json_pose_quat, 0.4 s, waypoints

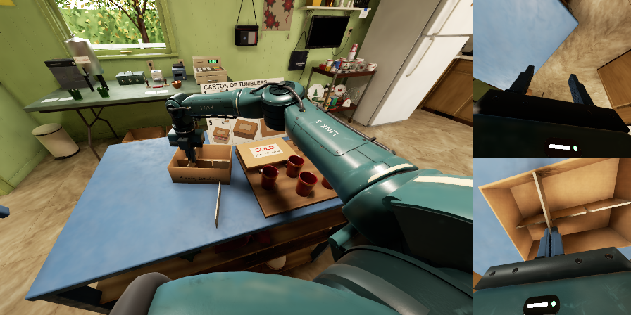R 589 -94 79, 0 0 -100, -49 -87 0, 2. L 445 328 198, 27 0 -96, -24 97 -7, 68. Base. Head -27 40. Camera 105 -39 472, 68 -35 -65, -45 -89 0
{"right": {"position": [0.589, -0.094, 0.079], "rotation": [0.002, -0.967, 0.255, 0.000], "gripper": 0.002}, "left": {"position": [0.445, 0.328, 0.198], "rotation": [0.134, -0.127, 0.983, -0.019], "gripper": 0.068}, "base": [0.000, 0.000, 0.000], "head": [-0.470, 0.702]}

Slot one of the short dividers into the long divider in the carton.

{"right": {"position": [0.589, -0.094, 0.067], "gripper": 0.000}}
